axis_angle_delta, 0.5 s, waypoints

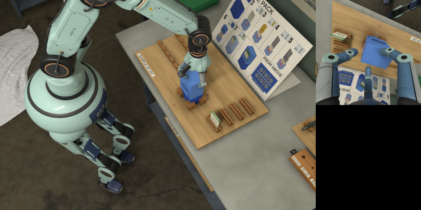R 437 150 992, 0 -1 -100, -61 79 0, 60, tips 0 -37 146, 33 19 146, -33 19 147. Base. Camera 619 -594 2067, -22 47 -86, 94 34 -6

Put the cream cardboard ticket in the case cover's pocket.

position: 5.3 -4.1 0.2; rotation: 0.01 -0.01 -1.00 37.0; gripper: 3.2; thumb: 0.0 1.4 -0.1; index: -1.3 -0.8 -0.2; middle: 1.4 -0.8 -0.2
